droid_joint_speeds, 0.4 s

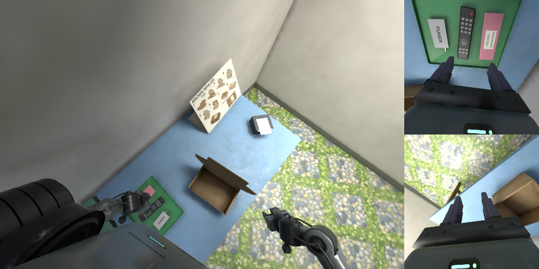R joints 5 61 -46 119 -56 -49 69, 293 -290 1008, 18 0 -98, -69 71 -13, 44. L joints -58 37 -19 122 -3 -57 24, 39 259 942, 0 1 -100, 34 94 0, 78. Torso joints 704. Base. Camera 209 28 1811, 32 18 -93, 49 -87 0

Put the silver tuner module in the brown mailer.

[0.00, -0.01, 0.00, 0.00, 0.01, 0.00, 0.00, 0.53, -0.01, 0.01, 0.02, 0.00, -0.02, 0.00, 0.01, 0.17, 0.000, -0.048, -0.162, 0.245]
